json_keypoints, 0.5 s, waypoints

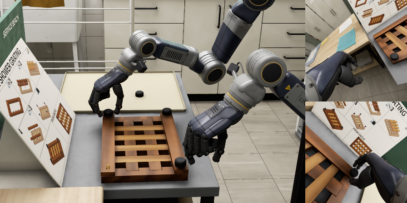R 571 -160 930, 0 0 -100, 100 3 0, 37, tips 16 20 125, 24 71 125, 6 72 125, -10 43 59, -22 40 54. L 420 311 1022, 0 0 -100, -100 0 0, 25, tips 14 -19 125, 15 -75 126, 7 -44 74, -10 -40 66, -21 -39 60. Base. Camera 733 1140 1545, -21 -89 -41, -98 22 2
{"right": {"points": [570.6, -159.8, 1050.3, 542.1, -160.6, 930.3, 599.1, -158.7, 930.3], "thumb": [15.6, 19.8, 124.7], "index": [24.2, 71.4, 125.0], "middle": [5.7, 72.2, 125.3], "ring": [-9.7, 42.6, 59.0], "little": [-21.8, 40.0, 53.6]}, "left": {"points": [420.1, 311.0, 1142.5, 397.4, 310.9, 1022.5, 442.2, 310.8, 1022.4], "thumb": [14.4, -19.5, 124.8], "index": [14.8, -74.8, 125.8], "middle": [6.6, -43.7, 73.9], "ring": [-9.7, -40.0, 66.0], "little": [-21.4, -38.8, 59.7]}, "base": [0.0, 0.0, 0.000]}

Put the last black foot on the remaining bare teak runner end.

{"right": {"points": [569.4, -160.8, 1057.6, 540.4, -161.5, 937.6, 598.5, -159.6, 937.7], "thumb": [14.6, 20.0, 124.7], "index": [23.5, 73.2, 125.0], "middle": [5.7, 72.7, 125.3], "ring": [-9.7, 40.2, 65.4], "little": [-20.8, 38.8, 58.7]}, "left": {"points": [419.8, 311.2, 1142.4, 397.4, 311.1, 1022.5, 441.9, 310.8, 1022.4], "thumb": [14.5, -20.3, 124.9], "index": [14.7, -74.7, 125.8], "middle": [6.6, -43.5, 74.0], "ring": [-9.8, -39.9, 65.9], "little": [-20.9, -38.6, 59.5]}, "base": [-0.1, 0.0, 0.000]}
